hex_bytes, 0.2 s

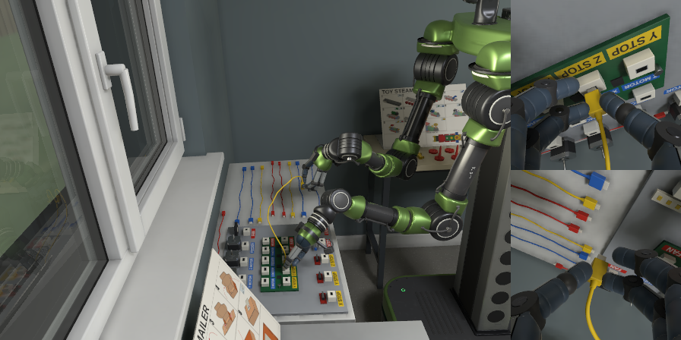R 124 712 1334, -50 86 12, 33 32 -89, 12, tips 0 -12 146, 12 23 147, -12 11 144. L 40 824 1039, -52 85 2, -45 -26 -86, 12, tips 0 12 145, 12 -23 147, -12 -11 145. Base. Camera 877, -3 44 90, 100 8 0

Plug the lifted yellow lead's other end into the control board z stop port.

800800800800800800FFB8008008008008008008008008008297F883D800800800FFF800800800800800800800800800800800800
